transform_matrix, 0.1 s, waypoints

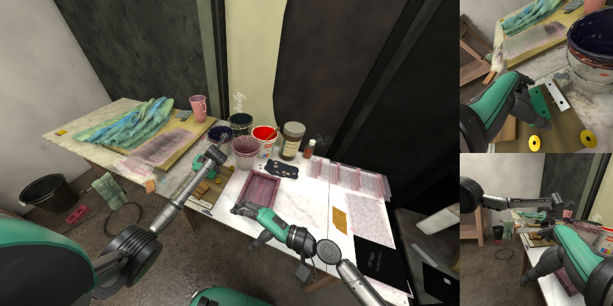R 329 61 93, -13 70 -70, 61 61 50, 96, tips 15 -12 123, 21 106 124, 4 106 125, -13 107 122, -28 104 102. L 572 286 37, 27 -5 -96, -15 -99 1, 68, tips 15 10 124, 15 -102 125, 6 -43 74, -10 -40 66, -22 -39 60. Base. Camera 140 25 595, 69 23 -69, 29 -96 -4
right matrix: -0.783 0.608 -0.131 0.329 0.359 0.614 0.703 0.061 0.507 0.503 -0.699 0.093; gripper: 0.096; thumb: 0.015 -0.012 0.123; index: 0.021 0.106 0.124; middle: 0.004 0.106 0.125; ring: -0.013 0.107 0.122; little: -0.028 0.104 0.102
left matrix: 0.950 -0.153 0.273 0.572 -0.144 -0.988 -0.052 0.286 0.278 0.010 -0.960 0.037; gripper: 0.068; thumb: 0.015 0.010 0.124; index: 0.015 -0.102 0.125; middle: 0.006 -0.043 0.074; ring: -0.010 -0.040 0.066; little: -0.022 -0.039 0.060
base: 0.000 0.000 0.000

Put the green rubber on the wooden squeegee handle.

right matrix: -0.780 0.611 -0.136 0.329 0.364 0.618 0.697 0.061 0.510 0.494 -0.705 0.093
left matrix: 0.951 -0.145 0.272 0.572 -0.139 -0.989 -0.042 0.286 0.275 0.002 -0.961 0.021; thumb: 0.015 0.009 0.124; index: 0.015 -0.104 0.125
base: 0.000 0.001 0.000
